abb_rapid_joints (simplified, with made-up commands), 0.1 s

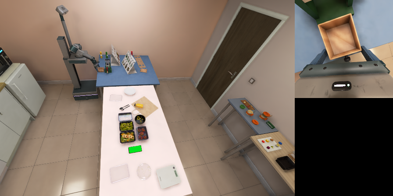R joints 91 65 52 140 48 -41 -96, 364 -223 31, 35 -10 -93, -28 -96 0, 110. Torso joints 594. Base. Camera 586 -2317 1430, 26 65 -72, 96 -24 13
MoveAbsJ [90.6,64.7,51.9,140.5,47.8,-40.6,-96.1], v10, fine, tool0;
g_MoveTo 110.0;
Set_torso [593.6];
Set_base [0.0,0.0,0.0];

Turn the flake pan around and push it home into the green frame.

MoveAbsJ [91.8,63.5,49.9,140.6,44.7,-35.8,-100.9], v80, fine, tool0;
